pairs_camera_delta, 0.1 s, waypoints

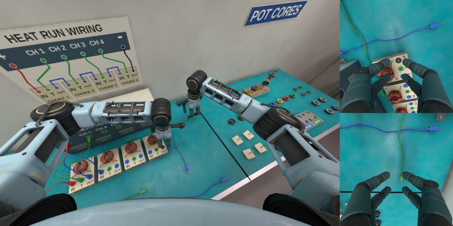R 113 -3 647, 1 60 80, -41 -73 55, 24, tips 19 -21 131, 19 20 131, -19 20 131, -19 -20 131. L -28 127 550, 0 60 80, 12 79 -59, 24, tips 19 20 131, 19 -20 131, -19 -20 131, -19 20 131. Base. Head 0 53. Camera 630, 0 -60 -80

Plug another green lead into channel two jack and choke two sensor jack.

R: position x=+5 y=-2 z=+14 rotation rx=+0.4 ry=-0.4 rz=+0.4 index index_x=+0 index_y=-1 index_z=-1 middle middle_x=+0 middle_y=+0 middle_z=+0 ring ring_x=+0 ring_y=+0 ring_z=+0 | L: position x=+20 y=-16 z=+12 rotation rx=-0.2 ry=-0.1 rz=+0.1 grip=-1 index index_x=+0 index_y=+0 index_z=+0 middle middle_x=+0 middle_y=+1 middle_z=+0 ring ring_x=+0 ring_y=+0 ring_z=+0 | base forward=+0 left=+0 turn_left=+0.0 | head pan=-0.1 tilt=+0.0
